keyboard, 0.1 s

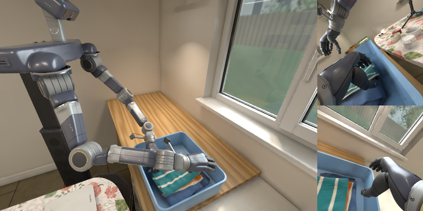R 188 563 467, 32 91 27, 91 -37 16, 77, tips 15 1 124, 21 92 125, 4 93 125, -13 92 121, -28 94 107. L -41 686 557, 3 89 -45, -32 44 84, 55, tips 15 -12 124, 21 -82 125, 4 -82 125, -13 -83 122, -27 -85 109. Base. Camera 1542, 0 46 89, 100 0 0

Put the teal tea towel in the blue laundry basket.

R> x1 L> d1 f1 s1
